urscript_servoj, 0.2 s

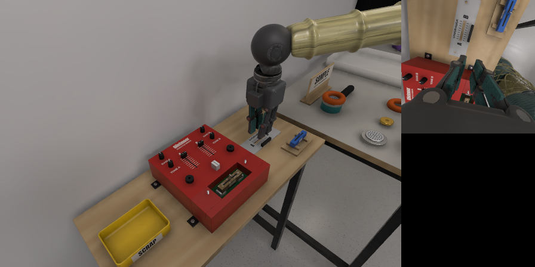R joints 139 55 56 123 -64 -83 -42, 578 -241 121, 1 0 -100, -98 -18 -1, 20. Torso joints 412. Camera 208 162 564, 66 -37 -65, -54 -84 -6
servoj([2.4256, 0.9601, 0.9794, 2.1493, -1.1164, -1.4571, -0.7309])
rq_move(210)
set_torso([0.412])

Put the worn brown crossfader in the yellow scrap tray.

servoj([2.4246, 0.8761, 1.0101, 2.1959, -1.0731, -1.4004, -0.6270])
